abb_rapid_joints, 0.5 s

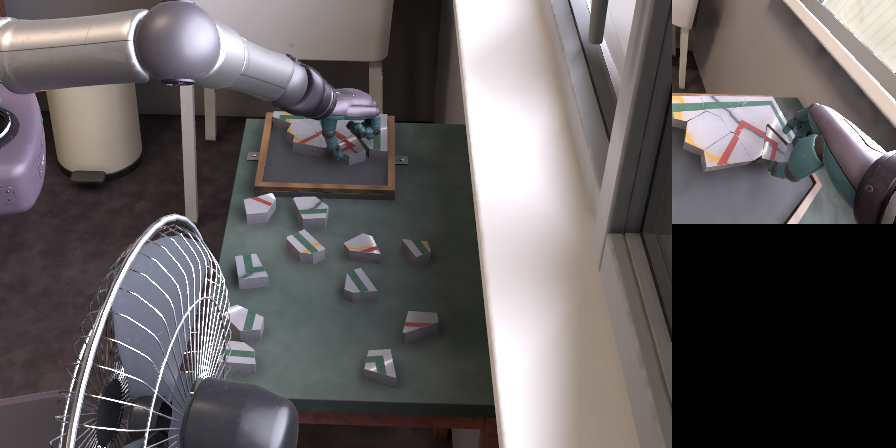R joints 34 74 56 97 -143 23 85, 644 123 43, 19 9 -98, 89 41 21, 33, tips 15 13 124, 14 80 125, 7 43 74, -10 40 66, -21 39 59. Torso joints 694. Base. Camera 235 -1382 1052, 20 77 -60, 97 -24 1
MoveAbsJ [33.9,74.3,55.5,97.1,-143.0,23.4,85.2], vmax, fine, tool0;
g_MoveTo 33.3;
Set_thumb [14.8,13.3,124.5];
Set_index [14.5,79.9,125.5];
Set_middle [6.5,43.3,74.3];
Set_ring [-9.7,40.1,65.8];
Set_little [-21.1,39.0,59.4];
Set_torso [693.6];
Set_base [0.0,0.0,0.0];

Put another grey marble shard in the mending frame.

MoveAbsJ [32.9,74.4,55.3,96.0,-142.4,23.3,84.9], vmax, fine, tool0;
g_MoveTo 33.1;
Set_thumb [14.5,14.2,124.5];
Set_index [14.5,79.8,125.5];
Set_middle [6.6,43.3,74.4];
Set_ring [-9.7,40.1,65.9];
Set_little [-20.8,39.0,59.4];
Set_base [-0.1,0.0,0.0];
